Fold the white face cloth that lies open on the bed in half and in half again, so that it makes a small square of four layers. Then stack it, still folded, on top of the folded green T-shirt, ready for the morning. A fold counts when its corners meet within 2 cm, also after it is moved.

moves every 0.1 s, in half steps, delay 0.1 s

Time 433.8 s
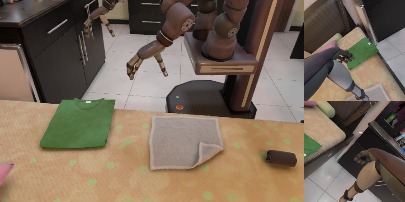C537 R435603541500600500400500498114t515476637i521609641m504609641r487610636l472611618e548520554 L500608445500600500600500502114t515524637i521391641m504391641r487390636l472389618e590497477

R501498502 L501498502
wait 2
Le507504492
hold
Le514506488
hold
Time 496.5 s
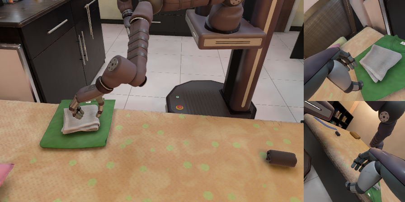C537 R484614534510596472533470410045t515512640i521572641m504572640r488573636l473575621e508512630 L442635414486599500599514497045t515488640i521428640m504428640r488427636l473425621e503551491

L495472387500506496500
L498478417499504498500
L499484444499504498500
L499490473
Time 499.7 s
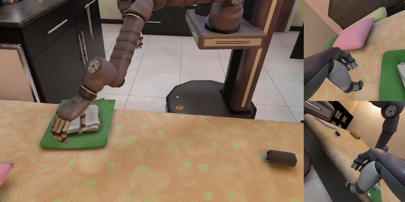C537 R484614534510596472533470410045t515512640i521572641m504572640r488573636l473575621e508512630 L431637392489599488572516567045t515488640i521428640m504428640r488427636l473425621e505543481

L481510508497452504500
L481510508496454502500
L482510505496458502500
L487508505496464502500
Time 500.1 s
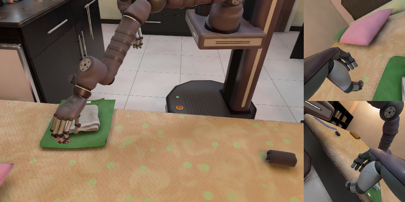C537 R484614534510596472533470410045t515512640i521572641m504572640r488573636l473575621e508512630 L428639393491598484551518584045t515488640i521428640m504428640r488427636l473425621e505546482

L491504505496474502500
L497500504498484501500
L499498503
hold
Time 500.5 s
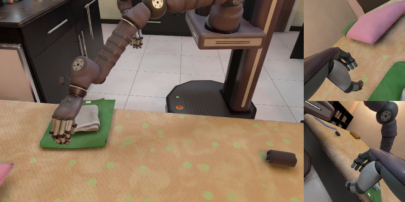C537 R484614534510596472533470410045t515512640i521572641m504572640r488573636l473575621e508512630 L425641393493598481535520592045t515488640i521428640m504428640r488427636l473425621e506551480

hold
hold
hold
L502498504
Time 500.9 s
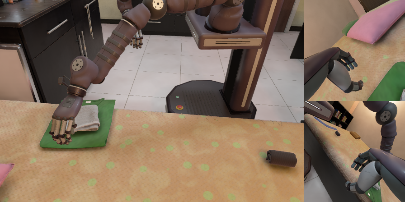C537 R484614534510596472533470410045t515512640i521572641m504572640r488573636l473575621e508512630 L425641393493598481534520592045t515488640i521428640m504428640r488427636l473425621e506552480

L497498511498502501500
L492500523496506502500
L482502542491514505500
L472506561488522507500
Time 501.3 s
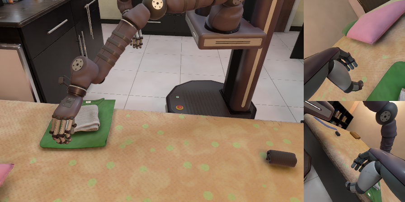C537 R484614534510596472533470410045t515512640i521572641m504572640r488573636l473575621e508512630 L425641395493598481535521591045t515488640i521428640m504428640r488427636l473425621e505552482

L463508579484528509500
L458508586484530509500
L461508583483532511500
L464508572485530510500
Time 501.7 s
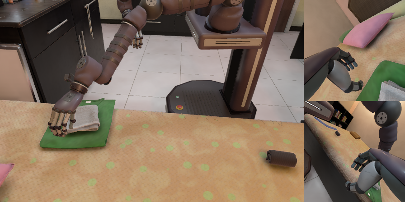C537 R484614534510596472533470410045t515512640i521572641m504572640r488573636l473575621e508512630 L419643406486596475547529584045t515488640i521428640m504428640r488427636l473425621e502558498

L470518562489522508500
L473526551
L485536535
L492536518
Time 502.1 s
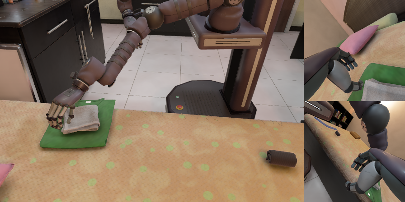C537 R484614534510596472533470410045t515512640i521572641m504572640r488573636l473575621e508512630 L413646417478593471556537574045t515488640i521428640m504428640r488427636l473425621e505572510

L499530507
L499522503
L497514504
L494504506
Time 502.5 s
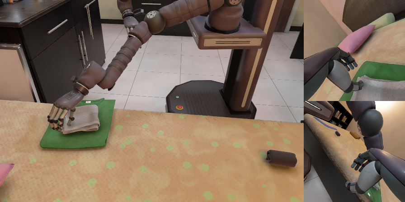C537 R484614534510596472533470410045t515512640i521572641m504572640r488573636l473575621e508512630 L411652419477593471556537574045t515488640i521428640m504428640r488427636l473425621e507576509

L490498510
L489496513
L489498513
L490498510
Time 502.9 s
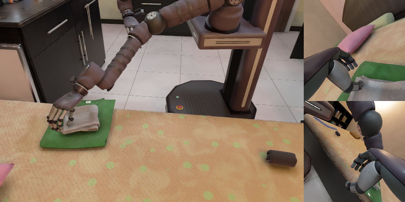C537 R484614534510596472533470410045t515512640i521572641m504572640r488573636l473575621e508512630 L410652420477593471556537574045t515488640i521428640m504428640r488427636l473425621e507576508

L495498507
L497496504
hold
hold
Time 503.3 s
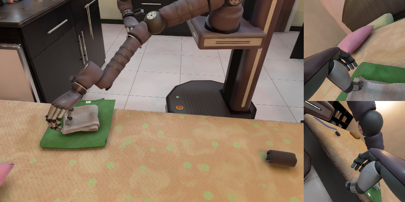C537 R484614534510596472533470410045t515512640i521572641m504572640r488573636l473575621e508512630 L408653422477593471556537574045t515488640i521428640m504428640r488427636l473425621e506575507

hold
hold
hold
L503498501
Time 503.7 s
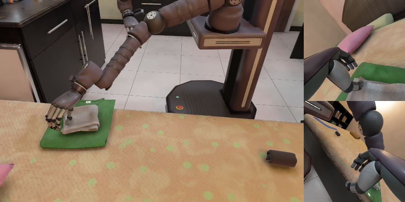C537 R484614534510596472533470410045t515512640i521572641m504572640r488573636l473575621e508512630 L408652422477593471556537574045t515488640i521428640m504428640r488427636l473425621e506575507

L504498500
hold
hold
hold
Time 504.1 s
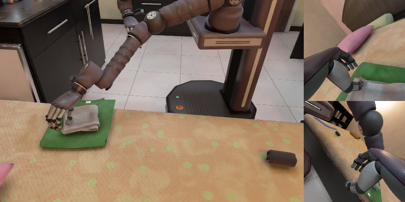C537 R484614534510596472533470410045t515512640i521572641m504572640r488573636l473575621e508512630 L408653421477593471556537574045t515488640i521428640m504428640r488427636l473425621e506576507

hold
hold
L503490501
L503478501
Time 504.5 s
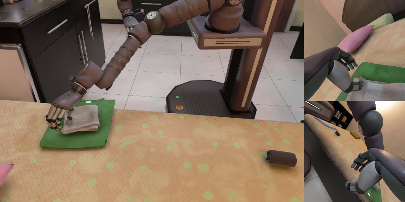C537 R484614534510596472533470410045t515512640i521572641m504572640r488573636l473575621e508512630 L408653421477593471556537574045t515488640i521428640m504428640r488427636l473425621e507576507

L504460498
L507448492
L514454476504494498500
L525466459506486494500
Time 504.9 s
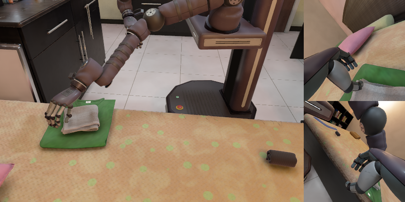C537 R484614534510596472533470410045t515512640i521572641m504572640r488573636l473575621e508512630 L409648421477593471556537574045t515488640i521428640m504428640r488427636l473425621e505572509

L537478439511480494500
L546484425512476493500e490420423
L553486417514474492500e496424404
L552484415514474492500
